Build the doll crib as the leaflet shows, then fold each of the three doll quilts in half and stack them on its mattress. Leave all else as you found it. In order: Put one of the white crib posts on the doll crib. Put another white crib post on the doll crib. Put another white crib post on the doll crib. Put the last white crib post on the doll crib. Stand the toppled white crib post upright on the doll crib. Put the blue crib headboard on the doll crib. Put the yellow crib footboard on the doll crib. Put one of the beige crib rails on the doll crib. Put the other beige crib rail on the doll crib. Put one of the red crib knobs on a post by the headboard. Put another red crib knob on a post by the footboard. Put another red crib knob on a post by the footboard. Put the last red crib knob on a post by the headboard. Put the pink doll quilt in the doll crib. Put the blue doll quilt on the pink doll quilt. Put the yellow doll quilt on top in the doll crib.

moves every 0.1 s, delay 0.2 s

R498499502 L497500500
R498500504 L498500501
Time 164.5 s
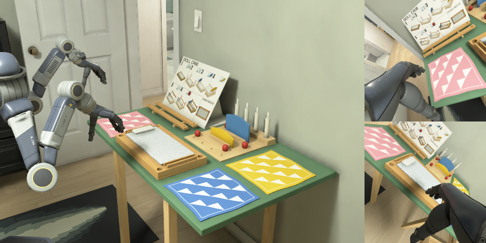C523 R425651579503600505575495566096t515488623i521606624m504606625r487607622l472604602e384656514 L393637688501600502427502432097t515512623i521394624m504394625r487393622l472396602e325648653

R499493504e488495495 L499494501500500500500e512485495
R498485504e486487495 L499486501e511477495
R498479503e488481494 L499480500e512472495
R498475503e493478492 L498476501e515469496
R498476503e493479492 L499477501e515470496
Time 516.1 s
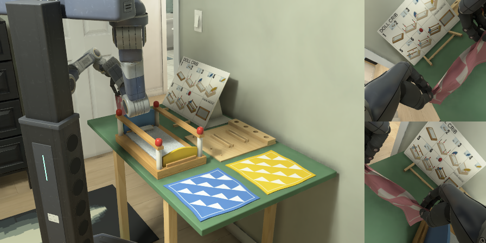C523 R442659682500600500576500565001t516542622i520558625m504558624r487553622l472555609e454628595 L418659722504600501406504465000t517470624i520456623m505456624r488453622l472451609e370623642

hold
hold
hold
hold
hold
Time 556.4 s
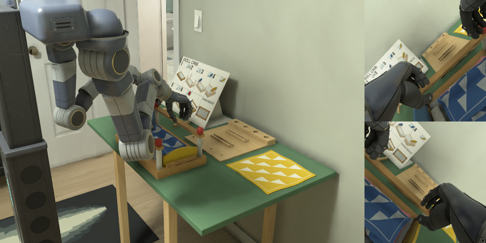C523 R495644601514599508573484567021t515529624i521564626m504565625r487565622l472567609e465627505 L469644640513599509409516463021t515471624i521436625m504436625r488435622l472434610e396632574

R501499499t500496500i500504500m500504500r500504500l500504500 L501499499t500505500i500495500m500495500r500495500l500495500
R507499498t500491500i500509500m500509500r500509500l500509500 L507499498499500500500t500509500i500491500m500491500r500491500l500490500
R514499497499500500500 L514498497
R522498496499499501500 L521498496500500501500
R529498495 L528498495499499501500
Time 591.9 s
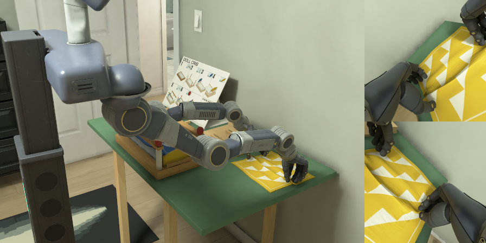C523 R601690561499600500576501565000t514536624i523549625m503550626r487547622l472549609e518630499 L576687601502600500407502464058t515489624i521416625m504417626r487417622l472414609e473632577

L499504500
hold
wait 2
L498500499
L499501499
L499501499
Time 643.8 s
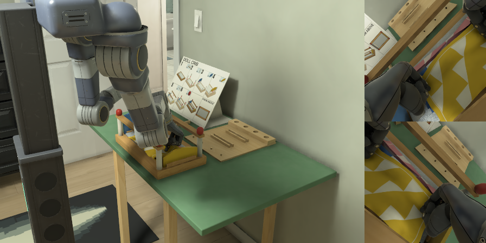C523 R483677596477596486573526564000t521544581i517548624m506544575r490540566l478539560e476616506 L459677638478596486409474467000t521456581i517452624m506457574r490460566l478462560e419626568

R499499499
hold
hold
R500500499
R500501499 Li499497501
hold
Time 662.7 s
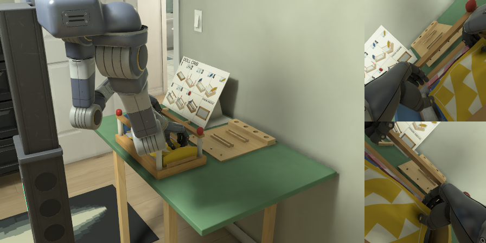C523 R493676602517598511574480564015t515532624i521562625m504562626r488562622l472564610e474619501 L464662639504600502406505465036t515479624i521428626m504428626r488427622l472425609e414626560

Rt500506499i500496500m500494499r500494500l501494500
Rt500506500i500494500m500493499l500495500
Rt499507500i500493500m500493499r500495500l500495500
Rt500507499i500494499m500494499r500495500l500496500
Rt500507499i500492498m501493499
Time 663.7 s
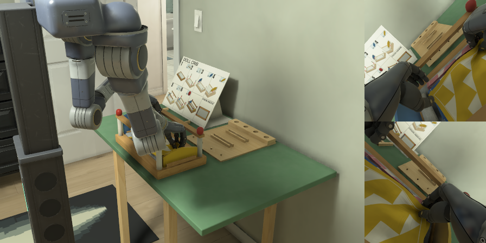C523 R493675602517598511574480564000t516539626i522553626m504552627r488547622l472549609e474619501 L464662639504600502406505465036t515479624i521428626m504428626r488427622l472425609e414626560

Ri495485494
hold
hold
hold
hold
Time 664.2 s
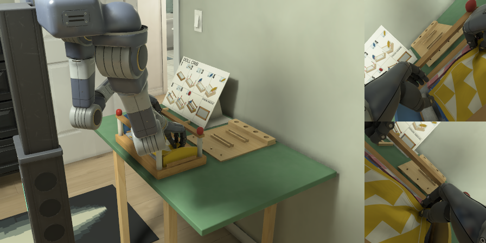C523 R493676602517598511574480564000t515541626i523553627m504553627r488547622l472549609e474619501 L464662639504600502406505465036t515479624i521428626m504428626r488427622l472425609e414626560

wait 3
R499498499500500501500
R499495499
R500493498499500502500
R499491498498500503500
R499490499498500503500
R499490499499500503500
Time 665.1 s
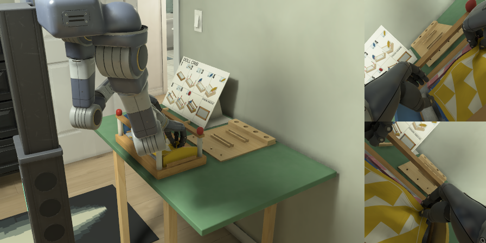C523 R492674601515598509575483564000t514541626i523554627m504553627r488547622l472549609e474619501 L464662639504600502406505465036t515479624i521428626m504428626r488427622l472425609e414626560

R499490499499500502500
R499491498498500502500
R499492499498500502500
R499494499499500502500
R499496499
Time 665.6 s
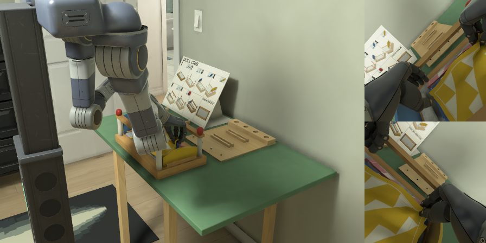C523 R492669601510599506575489565000t514541626i523554627m504553627r488547622l472549609e475619501 L464662639504600502406505465036t515479624i521428626m504428626r488427622l472425609e414626560

hold
hold
R501500499501500498500
R502500500502500497500
R503501501503500496500
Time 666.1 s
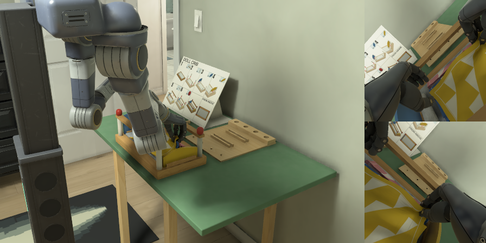C523 R492668601509599506575489565000t514541626i523554627m504553627r488547622l472549609e475619502 L464662639504600502406505465036t515479624i521428626m504428626r488427622l472425609e414626560

R505501501503500495500
R505501501504500495500
R504502501504500495500
R503503501503500495500
R502503501503500495500
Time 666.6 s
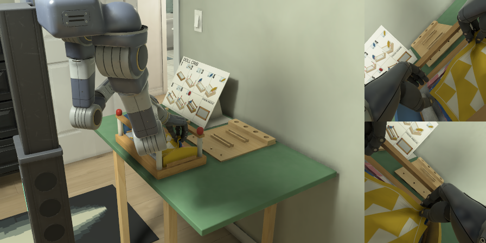C523 R494668603517598512574479564000t514541626i523554627m504553627r488547622l472549609e475619501 L464662639504600502406505465036t515479624i521428626m504428626r488427622l472425609e414626560

R502503501503500495500
R503505501503500495500
R503506501503500496500
R502506501503500497500
R502505500502500497500
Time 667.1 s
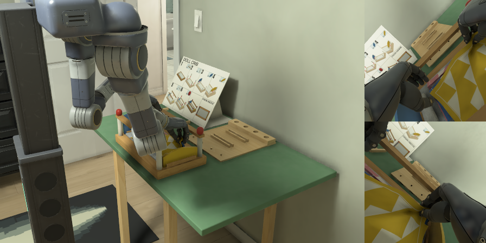C523 R497671604527595517572469563000t514541626i523554627m504553627r488547622l472549609e475619501 L464662639504600502406505465036t515479624i521428626m504428626r488427622l472425609e414626560

R501503499502500497500
R500502499
hold
hold
hold
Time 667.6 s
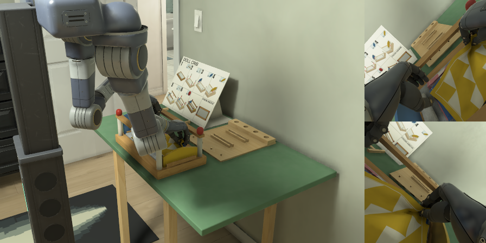C523 R497673605531593520570464562000t514541626i523554627m504553627r488547622l472549609e475619501 L464662639504600502406505465036t515479624i521428626m504428626r488427622l472425609e414626560

Rt503527489m500490495
Rt503520492i498488495m500493496r500503500l500502500
Rt502506497i498498498m500501498r499508500l499508501
Rt501494498i499507499m501507498r500509500l499510500
Rt501492499i499509500m501507499r500511500l500512500
Rt501491499i499507499m501506499l501506499
Rt500495500i500503499m500503500l501504500
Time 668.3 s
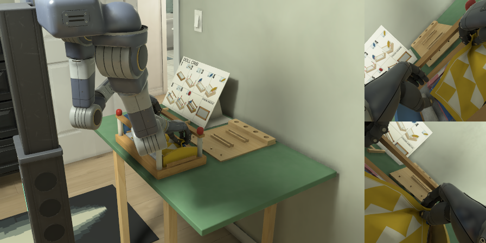C523 R498673605531593519570464562003t515539624i521557626m504557625r487555622l472558610e475619501 L464662639504600502406505465036t515479624i521428626m504428626r488427622l472425609e414626560

Rt500499500i500500499m500501500
Ri500499500l500501500
Rm500499500
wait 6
R499498499
R499497498
R499496498
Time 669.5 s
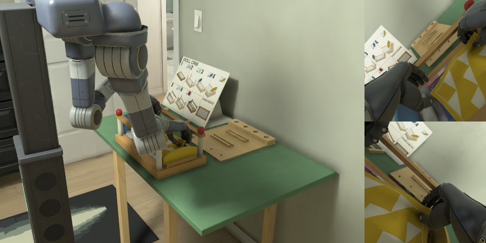C523 R498673605531593519570464562013t515533624i521561625m504561625r488561622l472563609e475619501 L464662639504600502406505465036t515479624i521428626m504428626r488427622l472425609e414626560

R499496498
R499496498
R499497498
hold
hold
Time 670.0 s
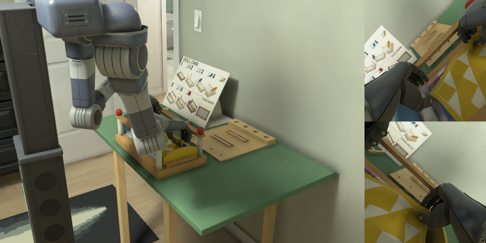C523 R497672604530593519570464562013t515533624i521561625m504560625r488561622l472563609e475619500 L464662639504600502406505465036t515479624i521428626m504428626r488427622l472425609e414626560

R499498499t500503500i500497500m500496500r500495500l500496500
R499497499i500496500l500495500
Rt500503500m500495500r500494500l500495500
Rt500503500i500496500m500495500r500494500l500495500
Rt500503500i500496500m500495500r500495500l500495500
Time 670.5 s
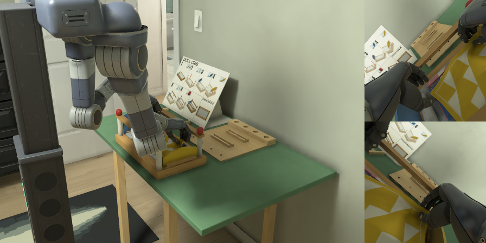C523 R497671604531593519570464562007t515535624i521558625m504557625r487557622l472559609e475620500 L464662639504600502406505465036t515479624i521428626m504428626r488427622l472425609e414626560

Rt500503500i500496500m500495500r500494500l500495500
Rt500503500i500496500m500495500r500494500l501495500
Rt500504500i500496500m500495500l501495500
Rt500505500i500495500
Rt500506500i500494499
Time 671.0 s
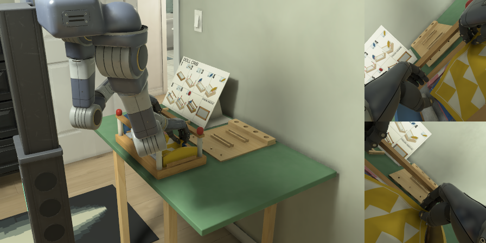C523 R497671604531593519570464562000t515538624i521553626m504550626r487548622l472552609e475620500 L464662639504600502406505465036t515479624i521428626m504428626r488427622l472425609e414626560

Rt500506498i500496498
Rt501516494i499491496m500494497
Rt502525490i498487495m501492496
Rt503528488i498487494m501492495
hold
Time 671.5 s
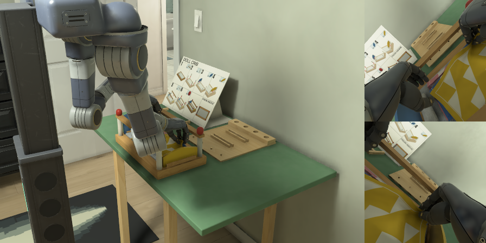C523 R497671604531593519570464562000t515537625i521550625m504548626r487547622l473549609e475620500 L464662639504600502406505465036t515479624i521428626m504428626r488427622l472425609e414626560

hold
Rt504526489
hold
Rm501492496
hold
R500497499
R499494499500500501500
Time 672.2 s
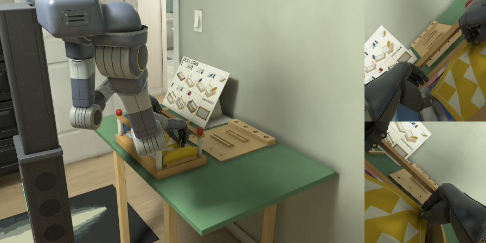C523 R497671604530593519570464562000t514540625i517551625m505548626r487547622l473549609e475620500 L464662639504600502406505465036t515479624i521428626m504428626r488427622l472425609e414626560

R499493498499500501500
R498493497499500502500
R496495497498500503500
R494496496498500503500
R493497496498500503500
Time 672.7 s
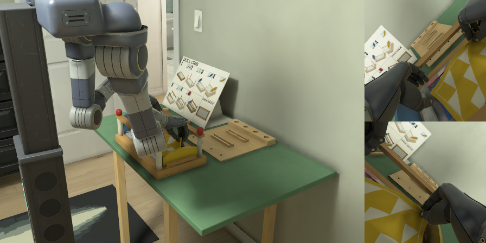C523 R496668604528594518571467562000t514540625i517551625m505548626r487547622l473549609e475620500 L464662639504600502406505465036t515479624i521428626m504428626r488427622l472425609e414626560

R494500496498500503500
R495503496498500502500
R495505495499500502500
R496505496
R498503498500500501500
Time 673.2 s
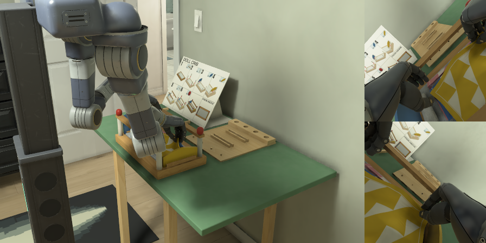C523 R493669602523596514573473563000t514540625i517552626m505548626r487547622l473549609e474620500 L464662639504600502406505465036t515479624i521428626m504428626r488427622l472425609e414626560

R499501498
hold
hold
R500498499
R500496499499500500500
R500494499
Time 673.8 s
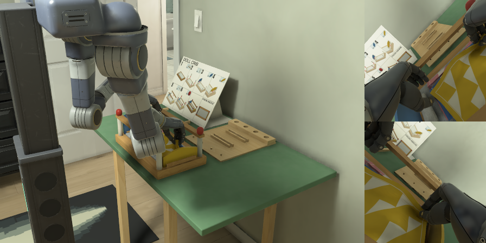C523 R492670601522597514573474563000t514540625i517552626m505548626r487547622l473549609e474620499 L464662639504600502406505465036t515479624i521428626m504428626r488427622l472425609e414626560

R500493500500500501500
R500493500
R500493499499500501500
R500493499499500501500
R500492499
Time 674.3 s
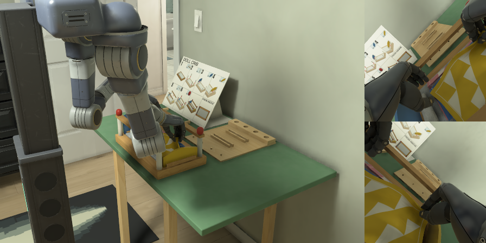C523 R492667602521597513573476563000t514540625i517552626m505548626r487547622l473549609e474620499 L464662639504600502406505465036t515479624i521428626m504428626r488427622l472425609e414626560

R500493499500500501500
R500496499
hold
hold
R499496499499500501500
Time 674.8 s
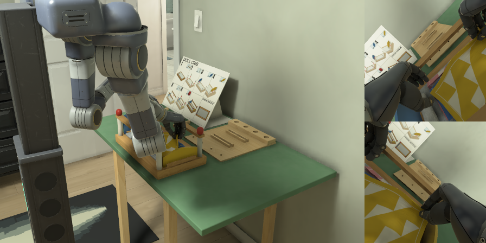C523 R492664602519597512574478564000t514540625i517552626m505548626r487547622l473549609e474620500 L464662639504600502406505465036t515479624i521428626m504428626r488427622l472425609e414626560

R499493499
R499490498499500502500
R499488498498500503500
R499486498498500503500
R499486498498500503500
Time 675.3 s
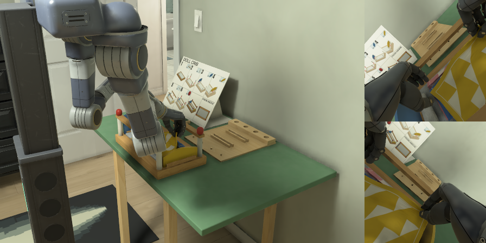C523 R492661601516598511574481564000t514540625i517552626m505548626r487547622l473549609e474620500 L464662639504600502406505465036t515479624i521428626m504428626r488427622l472425609e414626560

R499487498498500504500
R499488498498500504500
R499489499498500502500
R499492499498500501500
R499496499
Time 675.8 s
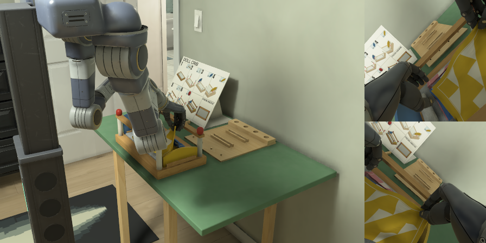C523 R491654601510599507575488565000t514540625i517552626m505548626r487547622l473549609e475619502 L464662639504600502406505465036t515479624i521428626m504428626r488427622l472425609e414626560

hold
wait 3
R499497498501500501500
R499493498502500502500
R500490499503500502500
R499489499504500502500
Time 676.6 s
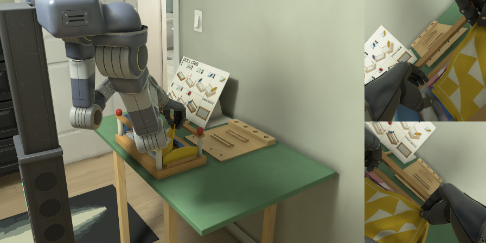C523 R491652601509599506575490565000t514540625i517552626m505548626r487547622l473549609e475618503 L464662639504600502406505465036t515479624i521428626m504428626r488427622l472425609e414626560

R498488499504500502500
R499488499504500502500
R499488499504500503500
R499487498504500503500
R499487498504500502500
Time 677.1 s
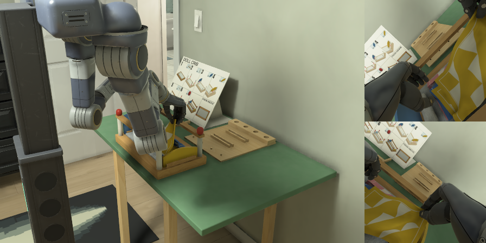C523 R491647601505599513576488564000t514540625i517552626m505548626r487547622l473549609e475619501 L464662639504600502406505465036t515479624i521428626m504428626r488427622l472425609e414626560

R499488499503500502500
R499491499503500502500
R499493499
R499496499501500501500
hold
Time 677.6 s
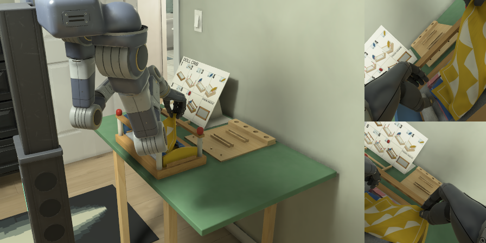C523 R490640602500598519576487563000t514540625i517552626m505549626r487547622l473549609e475619500 L464662639504600502406505465036t515479624i521428626m504428626r488427622l472425609e414626560

hold
hold
hold
R498495499500500499500
R497489499501501498500
R496483500501501497500
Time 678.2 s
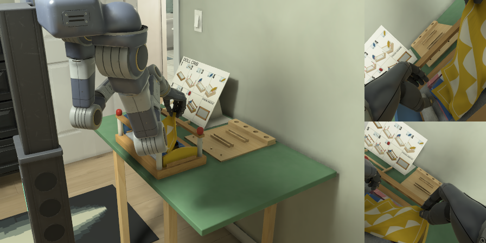C523 R490639602500598520577488563000t514540625i517552626m505549626r487547622l473549609e476619500 L464662639504600502406505465036t515479624i521428626m504428626r488427622l472425609e414626560

R496479501501500496500
R496475501501500496500
R496473500501501495500
R496472500501501494500
R497472500501501494500
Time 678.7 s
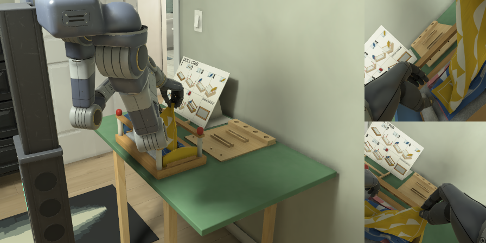C523 R488628603506597522576481562000t514540625i517552626m505548626r487547622l473549609e476618503 L464662639504600502406505465036t515479624i521428626m504428626r488427622l472425609e414626560

R497473499501501494500
R498473498501501493500
R499471498501501492500
R499470498502500492500
R500469497502500491500
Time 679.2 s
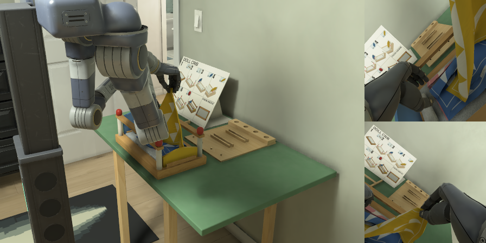C523 R488613603519595523574471560000t514540625i517552626m505548626r487547622l473549609e476614510 L464662639504600502406505465036t515479624i521428626m504428626r488427622l472425609e414626560

R501469495502501489500
R502470494502501489500
R502473494502500490500
R504476494502500491500
R505480493502500493500
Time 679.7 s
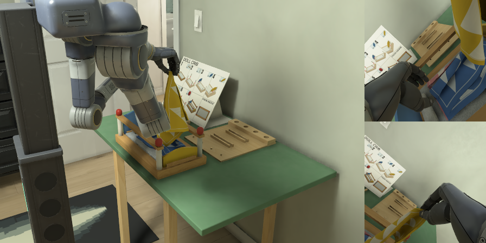C523 R489596601537589526568455558000t514540625i517551625m505548626r487547622l473549609e477611515 L464662639504600502406505465036t515479624i521428626m504428626r488427622l472425609e414626560

R506485491502500495500
R508489488502500496500
R511492484502500497500
R513493480502500498500
R516494476502500498500
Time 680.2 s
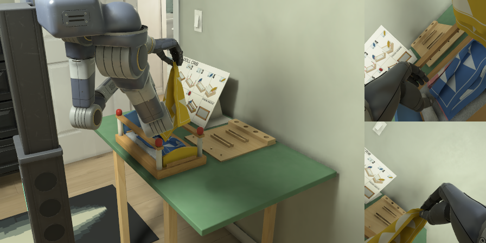C523 R493587597546584529562446556000t514540625i517551625m505548626r487547622l473549609e479610515 L464662639504600502406505465036t515479624i521428626m504428626r488427622l472425609e414626560

R518495474501500498500
R519496473
R519496473501500499500e507508481
R518497474
R518498475500501499500
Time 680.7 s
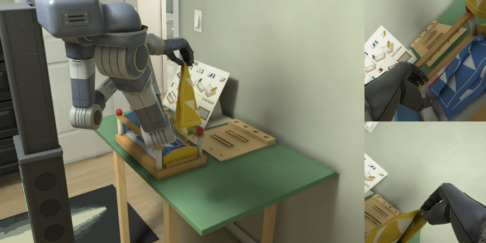C523 R503585584549582531561443555000t514539625i517551625m505548626r487547622l473549609e481616506 L464662639504600502406505465036t515479624i521428626m504428626r488427622l472425609e414626560

R517500477
R516501478
R516502478
R516503478
R517505477
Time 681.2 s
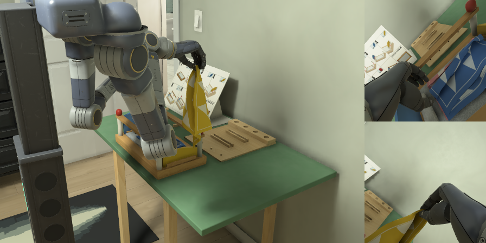C523 R513584571550581531560442555000t514539625i517551625m505548626r487547622l473549609e482620495 L464662639504600502406505465036t515479624i521428626m504428626r488427622l472425609e414626560

R517506478500500501500
R516507478
R516507479
R515507480499500501500
R513507482
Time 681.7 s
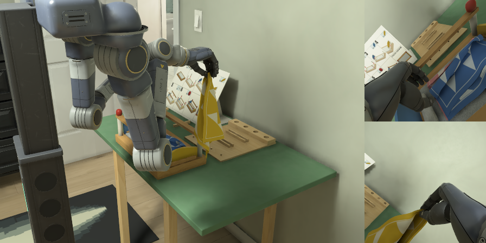C523 R522588559549582531561443555000t514539625i517551625m505548626r487547622l473549609e478624484 L464662639504600502406505465036t515479624i521428626m504428626r488427622l472425609e414626560

R510506486
R507505490500500501500
R503502495
hold
hold
